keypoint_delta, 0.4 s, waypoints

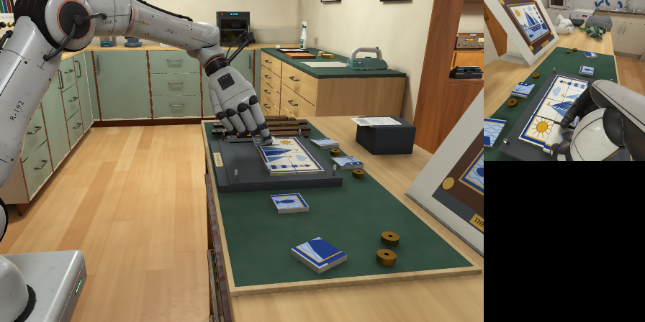R 60 291 958, 48 86 14, 14 8 -99, 18, tips 22 39 177, 22 94 178, 10 61 97, -14 58 86, -30 57 79. Base. Camera 346, 0 36 93, 100 -1 0

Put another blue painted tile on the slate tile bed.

R500500500499499505501500494t500496500i500503500m499501508r500499508l500499506 B500499500
